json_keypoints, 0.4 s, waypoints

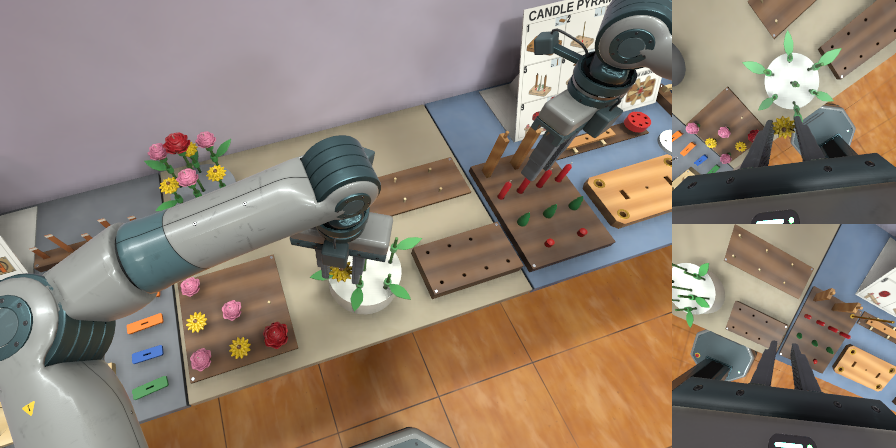R 591 -344 247, 1 0 -100, 31 -95 0, 26. L 531 25 192, -1 1 -100, -49 -87 0, 38. Base. Camera 298 90 793, 47 -12 -88, -29 -96 -2
{"right": {"points": [590.4, -343.9, 366.8, 584.3, -321.9, 246.8, 598.6, -365.6, 246.8]}, "left": {"points": [531.5, 24.1, 312.3, 516.6, 0.1, 192.2, 544.6, 50.3, 192.4]}, "base": [0.0, 0.0, 0.000]}

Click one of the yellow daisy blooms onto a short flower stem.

{"right": {"points": [590.4, -344.1, 366.7, 584.4, -322.1, 246.7, 598.6, -365.7, 246.7]}, "left": {"points": [532.7, -64.7, 292.3, 519.8, -86.3, 172.4, 544.7, -43.4, 172.2]}}
